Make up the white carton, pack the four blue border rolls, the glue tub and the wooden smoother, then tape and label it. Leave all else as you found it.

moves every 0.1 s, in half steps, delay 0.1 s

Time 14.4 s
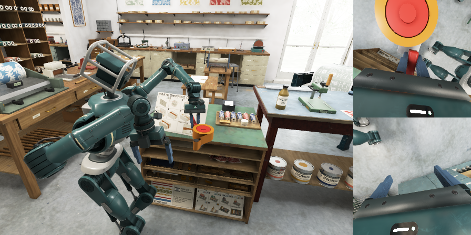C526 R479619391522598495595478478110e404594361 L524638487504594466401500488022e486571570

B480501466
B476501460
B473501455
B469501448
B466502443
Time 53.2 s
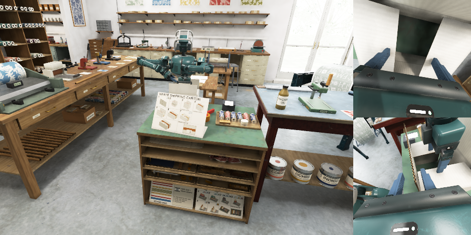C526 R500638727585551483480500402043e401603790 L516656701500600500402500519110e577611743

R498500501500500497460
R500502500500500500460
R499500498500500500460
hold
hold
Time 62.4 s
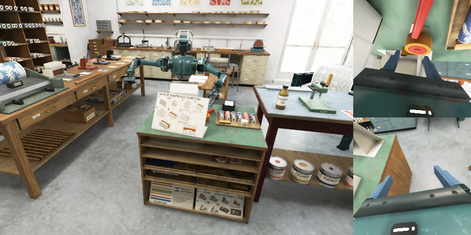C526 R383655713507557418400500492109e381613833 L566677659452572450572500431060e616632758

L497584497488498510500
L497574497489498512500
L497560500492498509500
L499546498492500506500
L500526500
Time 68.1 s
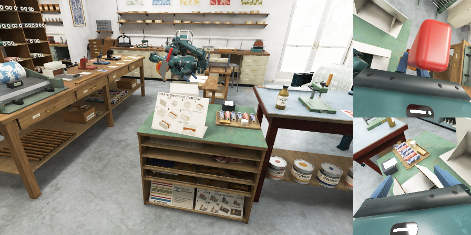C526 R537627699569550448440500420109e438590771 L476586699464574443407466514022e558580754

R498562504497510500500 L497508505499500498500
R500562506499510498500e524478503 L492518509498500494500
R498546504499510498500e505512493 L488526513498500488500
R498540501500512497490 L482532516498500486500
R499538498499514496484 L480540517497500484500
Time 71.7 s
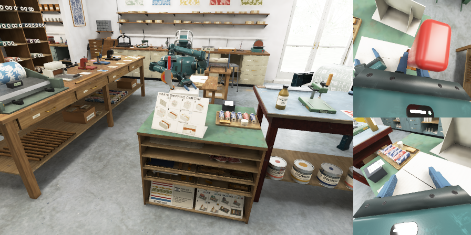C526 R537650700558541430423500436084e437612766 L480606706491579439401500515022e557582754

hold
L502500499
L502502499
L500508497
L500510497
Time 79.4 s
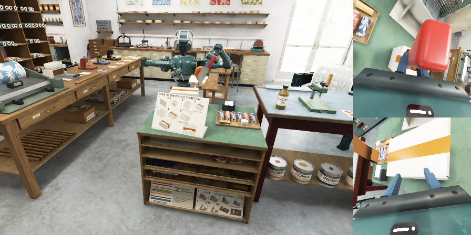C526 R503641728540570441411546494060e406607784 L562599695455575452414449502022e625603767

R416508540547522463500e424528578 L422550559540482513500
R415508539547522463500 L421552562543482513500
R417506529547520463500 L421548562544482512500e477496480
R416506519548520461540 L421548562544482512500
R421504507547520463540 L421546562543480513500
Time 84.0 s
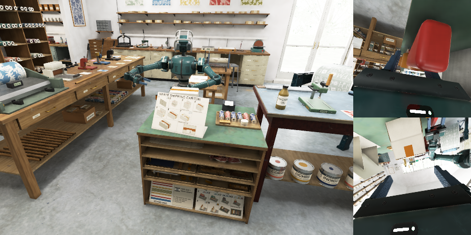C526 R431640718596524486514500599110e393628799 L486697749421561507491501400058e601641752

L500490500500502500500
L501452502499508498500
L503412503497514497500
L501396504499518496500
R507506499 L501392504500520497500
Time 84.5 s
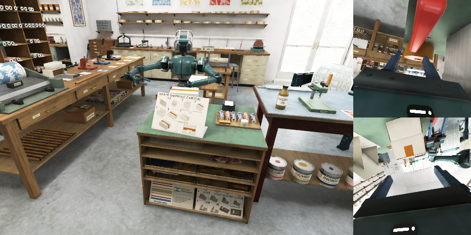C526 R431640718596524486514500599110e393628799 L486680750423563514482500402058e602633750

R539528490 L501396504502520499500
R572548483 L500394503500518500500
R585554480 L504400499499516498500
R585556480 L513406494499516498540
R585556483 L527422485501512502540
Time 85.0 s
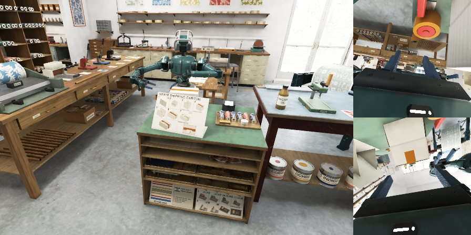C526 R449652714596524486514500599110e396634796 L488652750428564526466499406058e602622749

R585556483 L542442472503506503540
R584556481 L559464458502502506540
R584556484 L571478447502500509533
R584556484 L581490444502498509500
R576552488 L584496441502496509500
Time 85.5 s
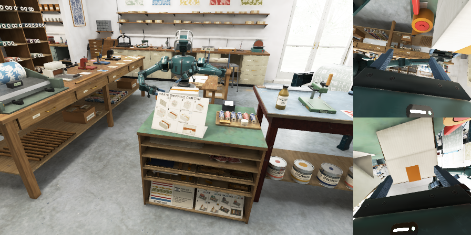C526 R472667709596524486514500599110e404642790 L505642738424559528464499407104e613623755

R544532494 L586496437502494509500
L586496437504494507500
L587496439504494507500
L586496440502496509500
R500500500 L587494439502496509500
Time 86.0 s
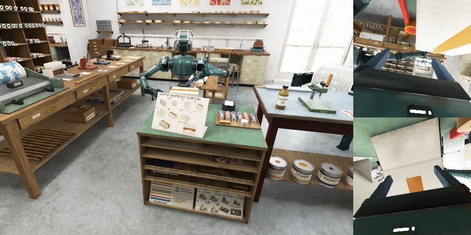C526 R478671708596524486514500599110e407644788 L529641721418552526469499405110e623626763

L586494437502494509500
L584496439502494509500
L583498440504494507500
L577504442505494509500
L562516450503494510500
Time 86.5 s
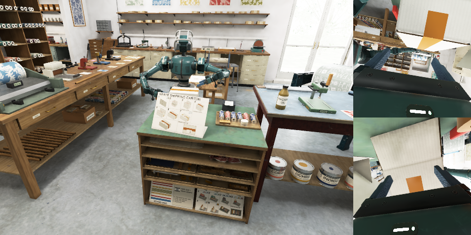C526 R478671708596524486514500599110e407644788 L553640705413543523474499403110e623627763

L540540461502494512500
L519564473503494513500
L499584483505492515500
L485596489505490515500
L482600494505490515500
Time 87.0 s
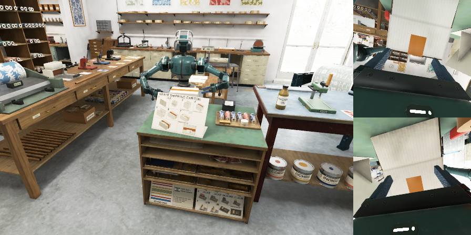C526 R478671708596524486514500599110e407644788 L557659698406531517481499402110e620636762

L483590496503492513500
L489554496502494509500
L496518498
hold
hold
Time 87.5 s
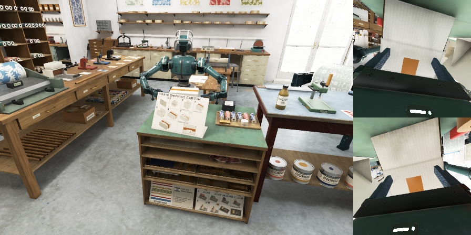C526 R478671708596524486514500599110e407644788 L555671697404524514486500401110e617643763

R504502499 L497502500
R516510497499500493500 L486508502501500507500
R526516496500500487500 L473516505503500513500
R526514496499500490500 L474514504502500509500
R519504497 L483504501501500504500
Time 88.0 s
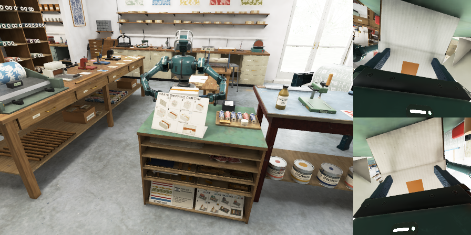C526 R482674708597518486514500599110e410648787 L550674697403518514486500401110e615646762

R514500498 L484498503
R514500498 L484500503e500494497
hold
hold
hold
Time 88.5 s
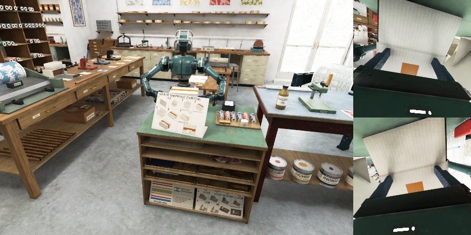C526 R483674707597517486514500599110e411648786 L549674698402517514486500401110e615646762

R514488498497500500500 L487488503497502500500
R517474499493500501500 L487474503492502499500
R518462500477500504500 L487466503477502504500
R520462502460500505500 L488466505460502508500
R521466503451500508500 L488470505451502508500
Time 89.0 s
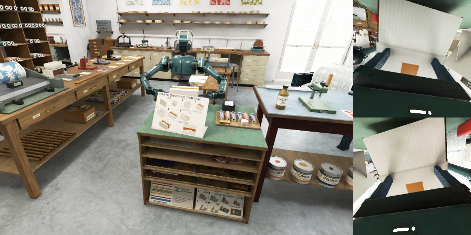C526 R484668707597517483514517597110e408647788 L550668697402517511486483402110e618644764

R521472503450500506500 L491472505450504509500
R522478505450500506500 L490478506450504509500
R524484506450498506500 L491486508448504510500
R523488509449496504500 L489490509451506513500
R523496509450496503500 L489498509451508513500
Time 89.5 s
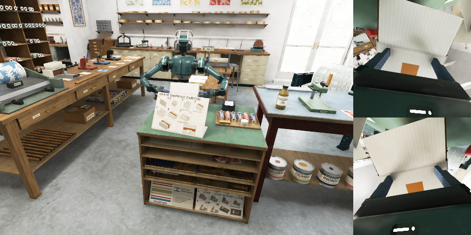C526 R486663708596513475513561578110e406650793 L551663698401513505488439422110e622645768

R523504509450494503500 L489504509451508513500
R525508510449492504500 L491508511451508513500
R525508510449492504500 L489508509451508513500
R525508508450492506500 L491508508449508512500
R525508508448492507500 L490506506449510512500
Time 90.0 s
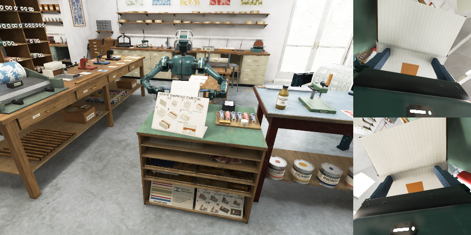C526 R487664710597503474508591541110e409659795 L553664700400505507493409459110e620650769

R525508508450492509500 L488506505449510512500
R522508505451492510500 L488504505451510510500
R524506503451492510500 L490504503451510510500
R523506502449492512500 L489504499450510509500
R523506499451492513500 L487502498450508509500
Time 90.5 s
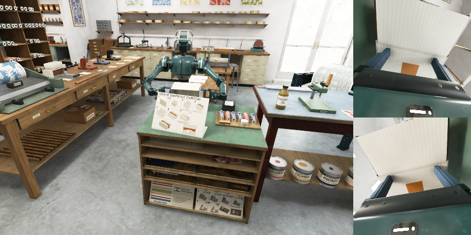C526 R489666711598498479500600495110e414664795 L554666699401501514500400505110e614653766

R521506497451492513500 L487502498450508509500
R520506496452494515500 L489502496450510509500
R520506493451494516500 L489502493450510509500
R520504493451494516500 L488500492448508507500
R518502493452494517500 L488496492450508506500
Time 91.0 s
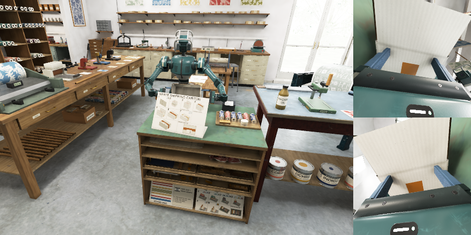C526 R491667709599500484492586450110e419665791 L555667697402502520508414550110e608652761

R519500492452494517500 L488496492450510506500
R518504490452496517500 L488500492449510504500
R518506490452496517500 L488504492449508504500
R518512490452498520500 L488508495449508504500
R516514491452498520500 L488514495449508504500
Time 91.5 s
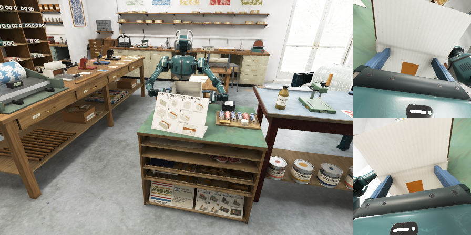C526 R491668707599507487485553416110e422664789 L556668695403509523515447583110e602649755

R513520491453498519500 L485520495449506504500
R513524491452500517500 L483524496449504504500
R513530494452500517500 L485530497449504502500
R515534495455500518500 L486534499450504500500
R516534497469500519500 L487536500463504497500
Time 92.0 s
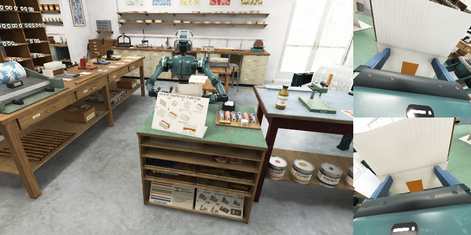C526 R491675706597516483482509402110e423665789 L556675693403517519518491598110e601650756

R514530498485500516500 L486532502478502493500
R514518498495500510500 L486520502491502492500
L486508502
R514508498
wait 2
R493498504 L506492498
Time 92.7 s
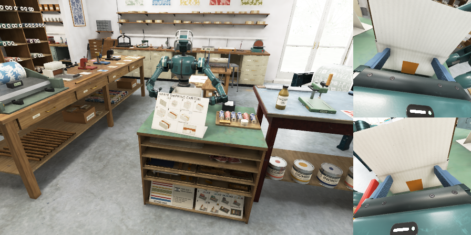C526 R491679706596521482482500402110e423665789 L557679693404523518518500598110e602651756

R472488508500502503460 L525484492502500499470
R462472511500502506500 L535478494505490493500
R466464516501500507500 L530476498509480489500
R469458519502498509500 L527474501515468484500
R467452520502498512500 L523470499520460480500
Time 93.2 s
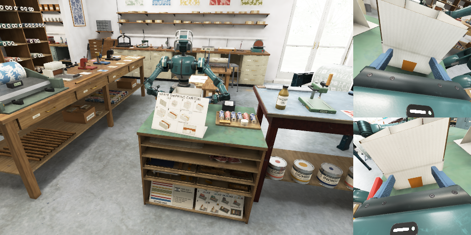C526 R484673709595526482481500402087e414662793 L563674692404528509508494599087e614650763

R467446523503500513500 L523468502523456481500
R465442524505500515500 L524466503524452479500
R467444526502500514500 L524468503523452478500e570448554
R467442526502498514500e462456511 L525468505523452478500
R467444523503498513500 L528468505525452476500
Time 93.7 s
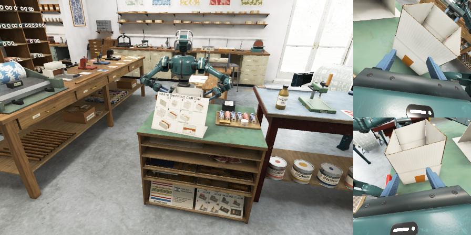C526 R474658715591538482481499402070e403651796 L570666692416549477462475589080e634639780

R469446522503498513500 L531470505526450475500
R473454521502500512500 L536474506526448475500
R479462515502500509500 L542478506526448478500
R483472511502500506500 L545482506526450478500
R490482506501500504500 L543488508523452478500
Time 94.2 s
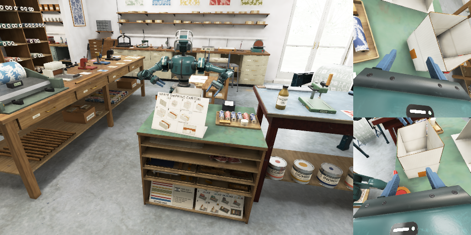C526 R467645721586548484482500402070e398643798 L579658694446573458420471553080e640628785

R493490504 L545492509523454478500
R497494503 L549492511524454479500
R498496501500498500500 L552494511526454478500
L551496514525452476500
L551494514525452476500
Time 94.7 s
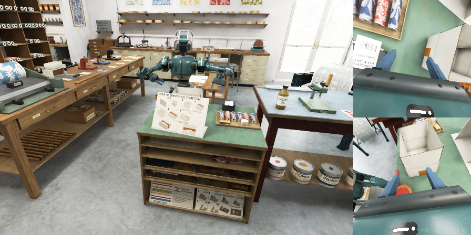C526 R465642722585550485482500402070e397642798 L593656697482590461402483507080e638626782

L551494514525454476500
L540494513518462482500
L519498507511480491500
L507500502505494496500
hold
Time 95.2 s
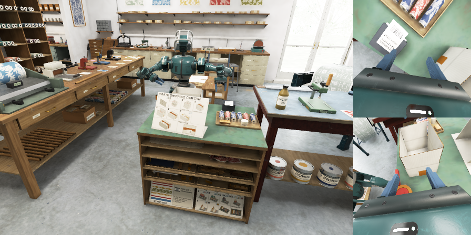C526 R465642722585550485483500402070e398642798 L603655700507596475403500475080e635625776

hold
hold
B500502499
B500506496
B500510492
L500502500 B500515489
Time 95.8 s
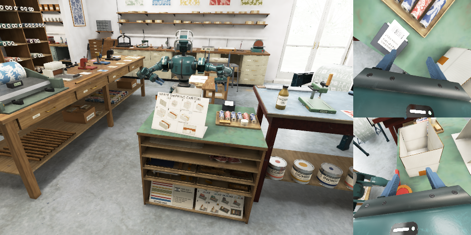C526 R466642722585550484482500402070e399642799 L603655699507597475403501475080e636625774

B500519486
B500523484
B500526482
B500529479
B500531476
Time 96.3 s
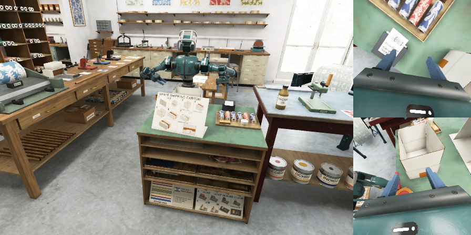C526 R471642723584550479476500403070e409642804 L606655692506597474402501481080e644625764

B501534475
B501535475
B501536474
B500536473
B500537473
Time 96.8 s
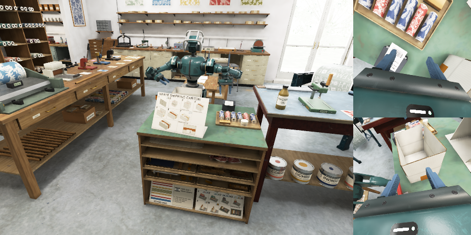C526 R478642723582550471466500406070e425642810 L609655680503597474400501491080e655625747

B500536474
B501536474
B501534475
B500532477
B500528479
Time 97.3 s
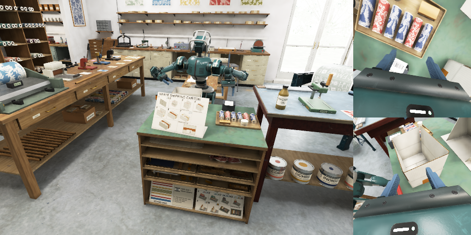C526 R485642724578550463457500410070e441642815 L612655667500597474400501501080e664625730

B500525481
B500523484
B500519487
B500515489
B500510492
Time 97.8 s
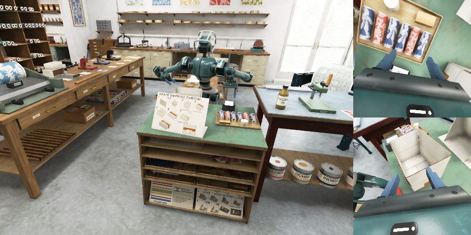C526 R491642723576550458451500413070e451642818 L613655659499597474400501507080e668625719

B500506495
hold
hold
L521510469498502501500
L542522435496504501500
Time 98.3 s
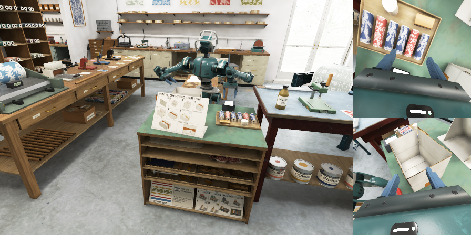C526 R491642723575550457450500413070e453642818 L613655656498596474400500509080e669625718

L550528423496506501500
L549528424496506501500
L549526424494506500500
L549524424494506500500
L549524424496506501500
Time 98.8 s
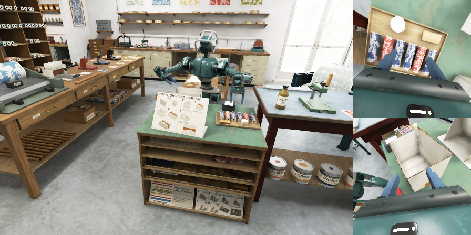C526 R491642723575550457450500413070e453642818 L627663636496595471401500514080e665627715

L549526424493506501500
L544530431
L537538442494504500500
L524556461
L512568480
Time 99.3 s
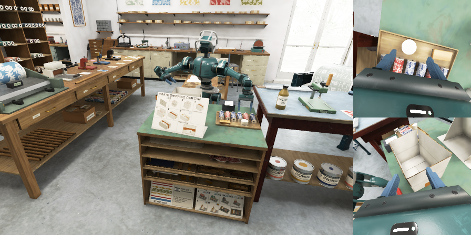C526 R491643723575550457450500413070e453642818 L639672618494594467402500519080e654629710

L503548492
L502520499
hold
hold
hold
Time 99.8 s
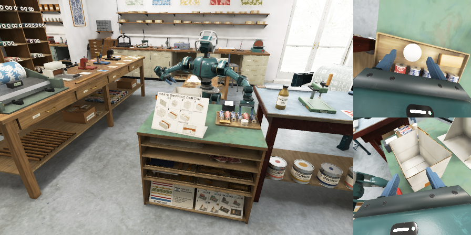C526 R491642723575550457450500413070e453642818 L640680616494594466402500519080e652631710

L498528494
L495556491
L494562492
L499550496
L500528500
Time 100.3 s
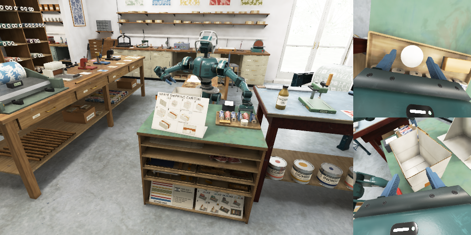C526 R491643723575550457450500413070e453642818 L639692615494594466402501519080e647635708

L500508500
hold
L501498502500500500470
L500500500
hold
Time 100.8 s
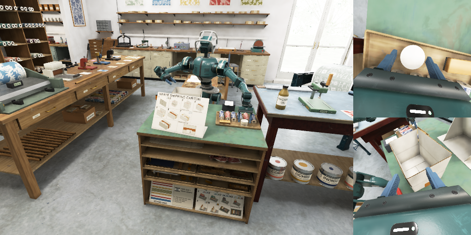C526 R491642723575550457450500413070e453642818 L639693615494594466402501519067e647635709

hold
hold
hold
hold
L500498500500500500493
L500498500500500500504
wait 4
L500462500
L497424503
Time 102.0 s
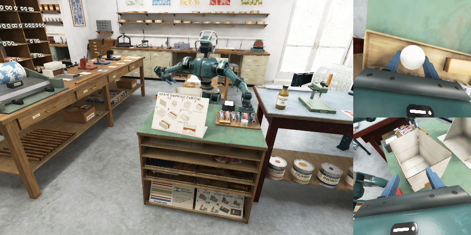C526 R491643723575550457450500413070e453642818 L639693615494594467402501519056e648634709

L485416513
L470430526
L449446541
L429456555500500503500
L423462563
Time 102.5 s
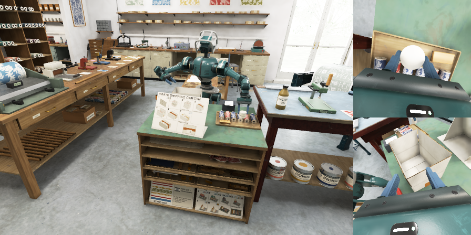C526 R491642723575550457450500413070e453642818 L630673622494594466402501519056e658630712

L421462565
L420460563
L419460562501500502500
L419460562
L419462562503500503500
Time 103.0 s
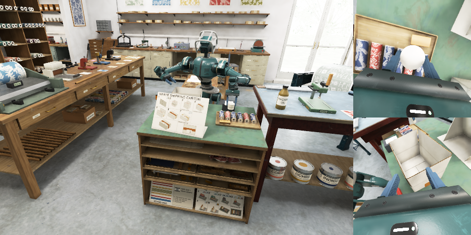C526 R491642723575550457450500413070e453642818 L608662639493594466402500518056e660629713

L419462562
L420462563
L420462563
L421460562500500503500
L420460563
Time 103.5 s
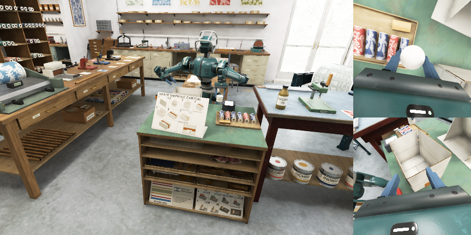C526 R491642723575550457450500413070e453642818 L586652657492594467402498519056e651627709

L420462560e446480480
L420464560e445464481
L421464562e450450485
Re500496500 L421472565501500502500e450444490
L420480563e447450493
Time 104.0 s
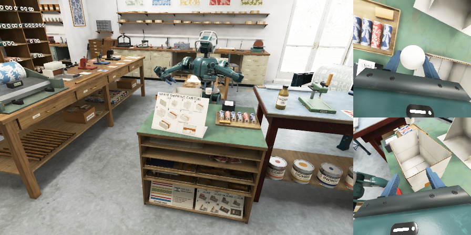C526 R491642723575550457450500413070e453641818 L564642674492594466402498518056e636617704

L417486566e438460495
L418494565e433464499
L429512555e444470503
L446532541
L467562520
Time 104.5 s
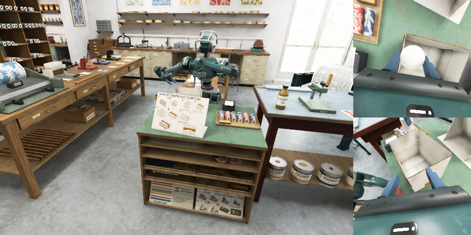C526 R491643723575550457450500413070e453642818 L543642691491594467402497518056e620609704

L485588505
L495602497
L499604493
L500606494
L499604493
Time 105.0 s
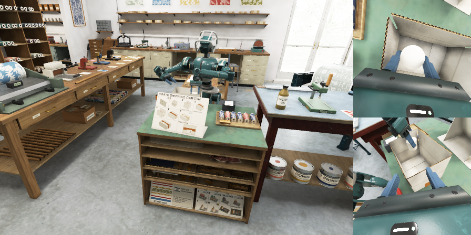C526 R491642723575550457450500413070e453642818 L540667691491594467402497518056e620622703

L499594493
L499584496
L499570496
L500552497498500501510
L502526499
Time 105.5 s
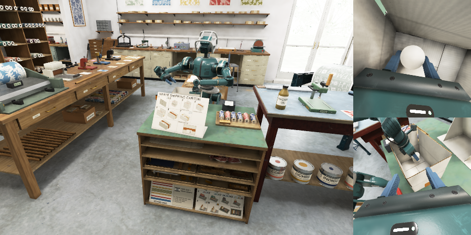C526 R491643723575550457450500413070e453642818 L540691690491594467402497518056e620633704

L500508500
hold
L500494500
L501462502
L501426504
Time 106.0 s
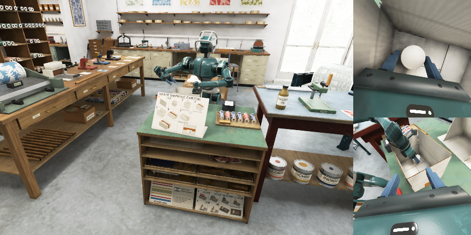C526 R491643723575550457450500413070e453642818 L540692690491594467402497518066e620632704

L501408507
L501398507
L501396507
L501400507
L502400506
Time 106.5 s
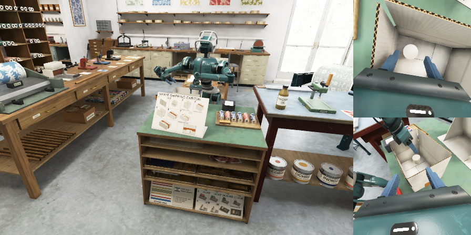C526 R491642723575550457450500413070e453642818 L540665692491594466402497518066e620619703

L508404501502500499477
L529428488
L550456473503500500500
L571482457504500499500
L582498448503500497500
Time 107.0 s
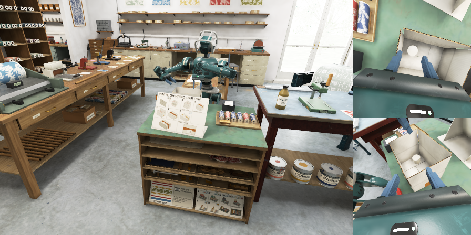C526 R491642723575550457450500413070e453642818 L548646688491594468402497518043e628613703

L585510446503500497500
L584518447503500497500
L579532451503500497500
L579544451505500496500
L578552452506500498500
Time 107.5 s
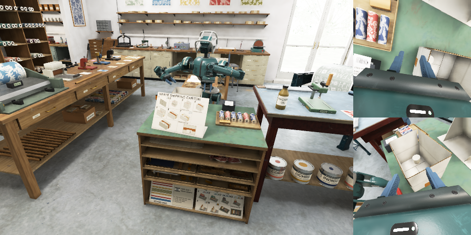C526 R491642723575550457450500413070e453642818 L571651674493595471402498519043e648617707

L574556455506500498500
L573556456e545514519
L572556455503500497500e540512519
L572556455505500496500e533512517
L563560460e524512513
